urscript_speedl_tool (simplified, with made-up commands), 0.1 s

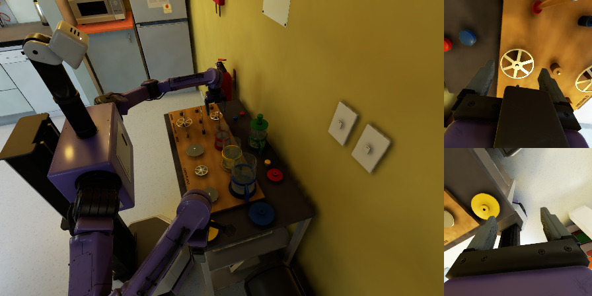R -81 701 294, 0 100 0, -6 0 -100, 81. L -57 759 1073, 0 100 -1, -95 0 -31, 85. Base. Camera 818, -2 70 71, 100 3 0

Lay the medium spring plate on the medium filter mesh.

right: speedl(in_tool([0.000, 0.000, 0.000, 0.00, 0.00, 0.00]), a=5)
right: rq_move(36)
left: speedl(in_tool([0.000, 0.000, 0.000, 0.00, 0.00, 0.00]), a=5)
left: rq_move(24)
set_base([0.000, 0.000, 0.00])
